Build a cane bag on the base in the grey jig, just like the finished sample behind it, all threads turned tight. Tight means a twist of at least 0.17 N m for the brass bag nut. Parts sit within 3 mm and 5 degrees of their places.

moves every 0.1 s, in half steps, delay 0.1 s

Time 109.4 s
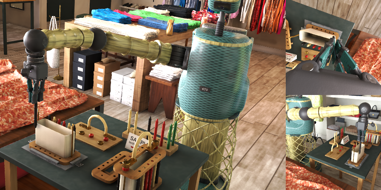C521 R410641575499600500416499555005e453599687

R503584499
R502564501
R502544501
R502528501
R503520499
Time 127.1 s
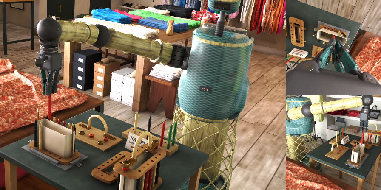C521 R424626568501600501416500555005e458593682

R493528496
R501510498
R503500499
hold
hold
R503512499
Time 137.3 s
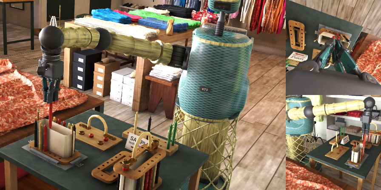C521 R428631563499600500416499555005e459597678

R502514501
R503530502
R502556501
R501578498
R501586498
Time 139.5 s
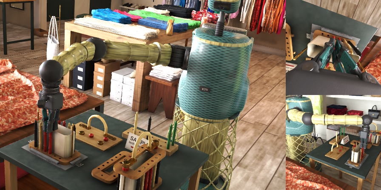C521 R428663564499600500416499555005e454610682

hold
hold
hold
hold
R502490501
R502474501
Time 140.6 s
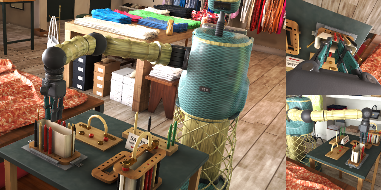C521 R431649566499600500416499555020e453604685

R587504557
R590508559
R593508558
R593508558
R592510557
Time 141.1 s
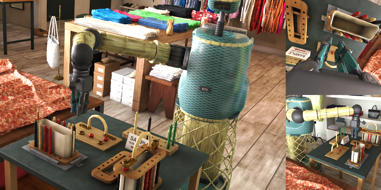C521 R455649581498600499416499555020e445603702

R592510557e486508534
R590510559e487510532
R592510557e490506527
R592510557e492502524
R592510557e495502516
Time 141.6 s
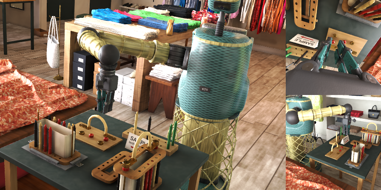C521 R480652597499600499416499555020e441604712

R592510557
R590510559
R589510558
R578508549
R560506535
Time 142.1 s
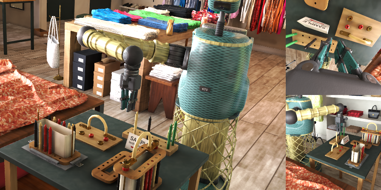C521 R504654613499600499416499555020e440603716

R537504523e500506496
R517504511
R505502503
hold
hold
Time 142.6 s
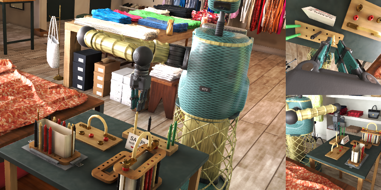C521 R513655619500600500416500555020e440603715

R503508499
R503520499
R501528498
R500530500
R502526501
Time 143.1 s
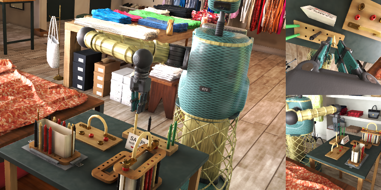C521 R513659619500600500416500555020e440605715

R502518501
hold
hold
R501498498500500500480
hold
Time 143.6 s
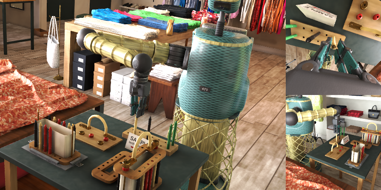C521 R513663619500600500416500555020e440606715

R502500501
hold
R502498501
R501484498
R501466498
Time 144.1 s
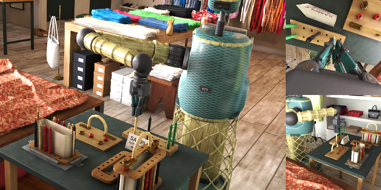C521 R513663619500600500416500555006e440606715

R498438499
R490418494e504476500
R468422475
R445440456
R430458447
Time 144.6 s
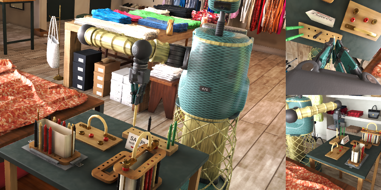C521 R510646617500600500416500555006e441600715

R423472442
R419478440
R419480437e508500476
R421480438e509500475
R419480440e511496471
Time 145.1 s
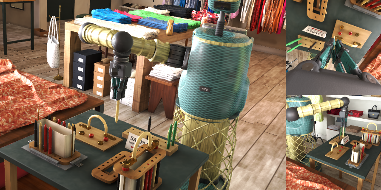C521 R488637600501600501416500555006e443598711

R419478440e513494468
R419480440e516494463
R421480438e519492458
R421478438e521492454
R421478438
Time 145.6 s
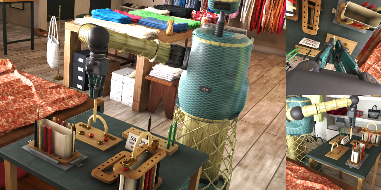C521 R466631584501600501416500555006e447596701

R419480440
R419480440
R422480440
R426494442
R435512450
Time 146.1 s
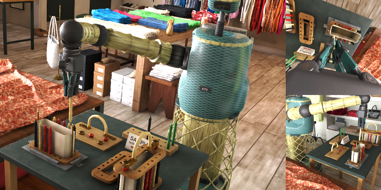C521 R443625567501600501416500555006e456593684

R456532468
R481540486
R495526497
R500508500499500502500
hold
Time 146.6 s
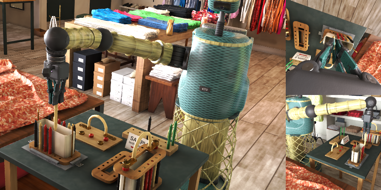C521 R433631560500600500416499555006e461596675

hold
hold
R502514501
R504530500
R503556499
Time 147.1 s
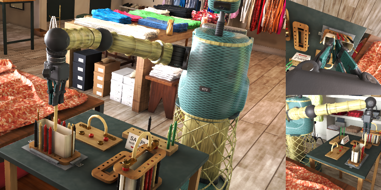C521 R433633560499600500416499555006e461597675

R500578500
R500588500
R502584501e485544509
R502564501
R502544501
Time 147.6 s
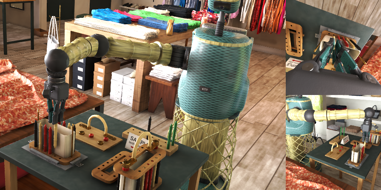C521 R434653560499600500416499555006e457606678

R503528499
R502520501
R500516500
R500514500
hold
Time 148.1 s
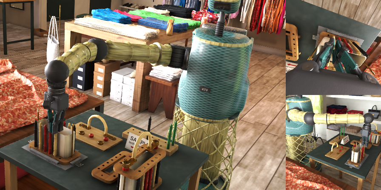C521 R434662560499600500416499555006e456610678

hold
hold
R502500501500500500510
R502500501500500500509
hold
hold
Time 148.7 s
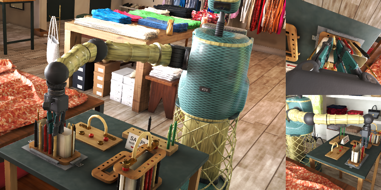C521 R434663560499600500416499555015e456611679

R503488499
R503472499
R508448503500500500505
R518422509
R543426522
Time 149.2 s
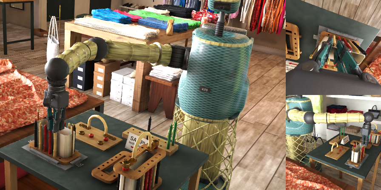C521 R434658560499600500416499555015e456608679

R573458538
R591490547
R597504549e471502550
R600510551e474508545
R602510552e479506537
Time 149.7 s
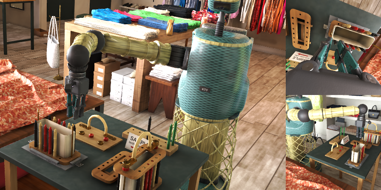C521 R453648570498600500416499555020e450603691

R600508551e484502533
R600508551e487500528
R600510551e490500524
R600510551e492504516
R600510551
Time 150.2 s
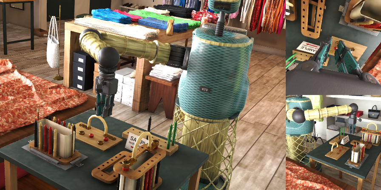C521 R480651584499600499416499555020e446603700

R600510551
R599508550
R600508551
R599510550e503500492
R597510549e506500487
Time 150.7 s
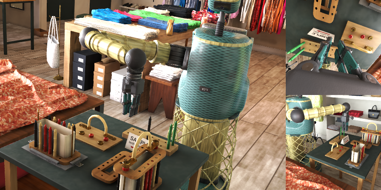C521 R507653598499600499416499555020e445602702

R586508544e506498487
R568506535
R544504520
R521504508
R508502503
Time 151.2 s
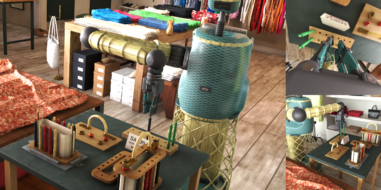C521 R527655609499600500416499555020e446601699

hold
hold
hold
R500508500
R500518500
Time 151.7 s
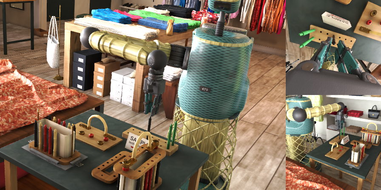C521 R528655609500600500416500555020e447601698

R502528501
R502532501
R500524500
R500516500
hold
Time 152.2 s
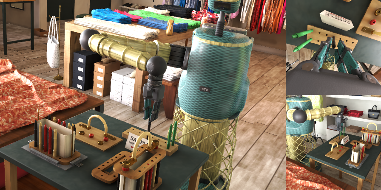C521 R528662609500600500416500555020e446603698

hold
R501500498500500500480
hold
hold
R502498501
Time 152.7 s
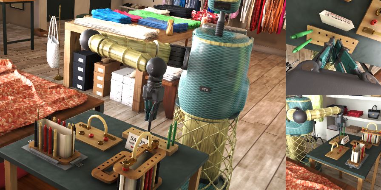C521 R528663609500600500416500555006e446604698

R502496501
R500482500
R500462500
R495434497e502480504
R486412492e505474503
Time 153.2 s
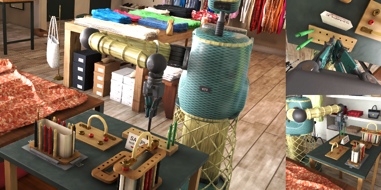C521 R528657609500600500416500555006e446602699

R461420476
R434438459
R416458450
R411468447
R411472447e502498497
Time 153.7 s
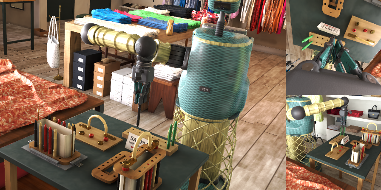C521 R512639599501600501416500555006e447596700

R412472445e504500490
R412472445e506498487
R412472445e510496480
R411472447
R412472445
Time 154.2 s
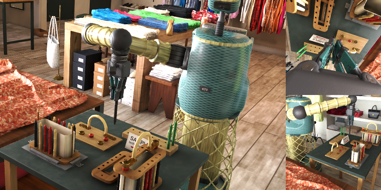C521 R487631584501600501416500555006e448596697

R410472444
R410472444
R409472445
R412474445
R412476445
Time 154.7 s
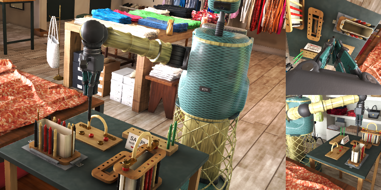C521 R461623569501600501416500555006e454592688

R412482445
R420510450
R435542457
R460556473
R483552489
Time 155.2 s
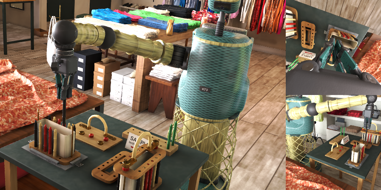C521 R440626557501600501416500555006e464593673

R497532498
R502512501499500502500
hold
hold
hold
R503512499e496514500
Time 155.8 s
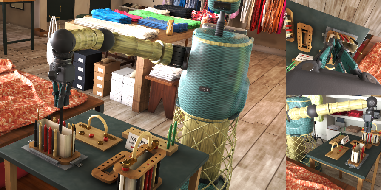C521 R439632556499600500416499555006e463596672

R503530499
R503558499
R502576501
R502588501
R500582500
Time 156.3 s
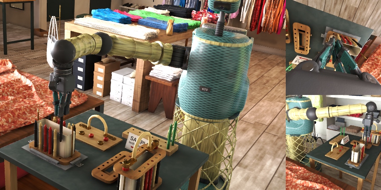C521 R440644556499600500416499555006e461602674

R500566500
R503544499
R503528499
R502520501
R502516501
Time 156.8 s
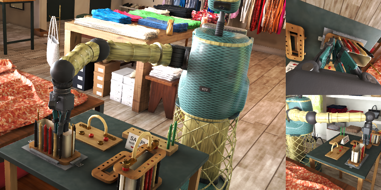C521 R440660556499600500416499555006e458609675

R502514501
hold
hold
hold
hold
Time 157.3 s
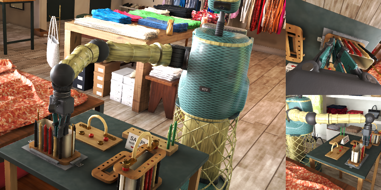C521 R440663556499600500416499555006e458611675

R500500500500500500510
R500500500500500500509
hold
hold
R502496501
R502484501
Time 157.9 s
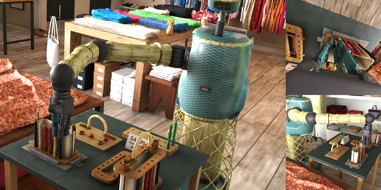C521 R439663556499600500416499555015e458611675

R503466499
R508438498
R518420497500500500540
R549434497500500500540
R579466495500500500540
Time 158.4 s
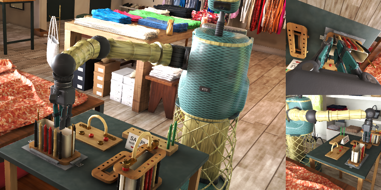C521 R441651556499600500416499555020e459605675

R594502493502500501540e501502503
R597526492502500501540e500514500
R596538494501500498540
R596538494
R597538492
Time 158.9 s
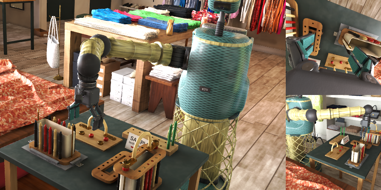C521 R465652554499600500416499555112e460605675

R597538492
R596538494
R590542495
R571562495e510530480
R545582495e504544486
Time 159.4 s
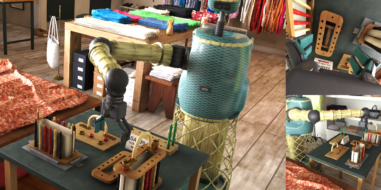C521 R491663552499600500416499555111e463607670

R519592500
R504590500
R500570500
R500548500
R502526501
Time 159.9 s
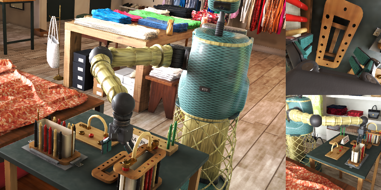C521 R497686552499600501416499555111e463618667

R502508501
R500500500
hold
hold
hold
R502514501
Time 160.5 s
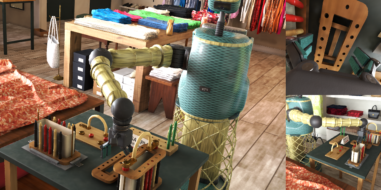C521 R497690552500600500416500555111e463619667

R502528501
R500532500
R500524500500500500476
R502512501
hold
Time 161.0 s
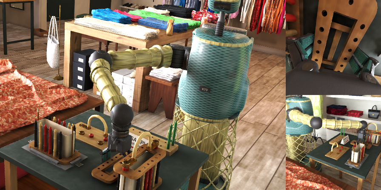C521 R497696552500600500416499555100e463622667

hold
R501496498
R501484498
R500462500
R502430501e498476503
R502406501
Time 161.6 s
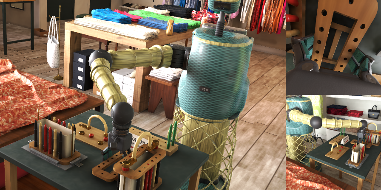C521 R497692552499600500416499555099e463620667

R499396502500498500500
R496392502500496500500
R485394505502490501500
R474398507502482501500
R455410515500472500500e491468522
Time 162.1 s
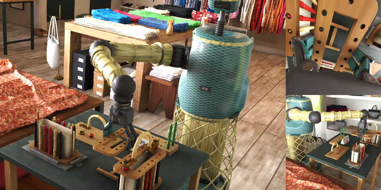C521 R496664553499600500414499551099e463608669

R440424521500460500500e484480530
R429452524500452500500
R424474523500450500500
R424494523502448501500
R423504525501448503500
